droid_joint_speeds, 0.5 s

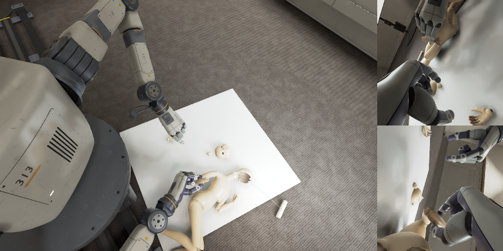R joints 27 23 -78 97 -27 -10 -6, 440 132 104, 82 41 -41, -36 91 18, 7, tips 15 31 124, 15 61 126, 7 45 63, -10 43 56, -22 42 51. L joints -57 83 -3 133 -24 -25 57, 309 299 105, 29 14 -95, -69 71 -11, 39, tips 15 -11 125, 15 -86 126, 6 -43 74, -10 -40 66, -22 -39 59. Torso joints 22. Base. Camera 428 -81 908, -9 47 -88, 97 24 3

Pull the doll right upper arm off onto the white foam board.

[0.00, 0.00, 0.00, 0.00, 0.00, 0.00, 0.00, 1.00, 0.000, 0.000, 0.000, 0.000, 0.000, 0.000, 0.000, 0.000, 0.000, 0.000, 0.000, 0.000, 0.000, 0.000, 0.000, 0.49, -0.20, -0.08, -0.42, 0.01, 1.10, 0.24, 0.75, 0.000, -0.005, 0.000, 0.000, 0.020, -0.001, 0.000, 0.000, 0.000, 0.000, 0.000, 0.000, 0.000, 0.000, 0.000, 0.000, 0.000, 0.000, 0.000]
